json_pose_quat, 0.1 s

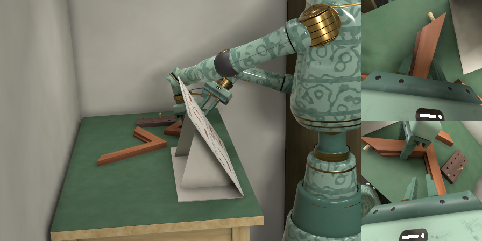R 499 -47 62, 50 52 -69, 86 -23 45, 22. L 504 78 20, -25 5 -97, 20 98 0, 44. Base. Camera -102 1975 765, 31 -89 -33, -95 -31 -5
{"right": {"position": [0.499, -0.047, 0.062], "rotation": [0.024, -0.679, -0.619, -0.393], "gripper": 0.022}, "left": {"position": [0.504, 0.078, 0.020], "rotation": [0.127, -0.100, -0.987, -0.013], "gripper": 0.044}, "base": [0.000, 0.000, 0.000]}

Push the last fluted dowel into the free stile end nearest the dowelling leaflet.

{"right": {"position": [0.520, -0.056, 0.063], "rotation": [0.050, -0.742, -0.545, -0.387]}, "left": {"position": [0.504, 0.079, 0.020], "rotation": [0.129, -0.100, -0.986, -0.013], "gripper": 0.034}}
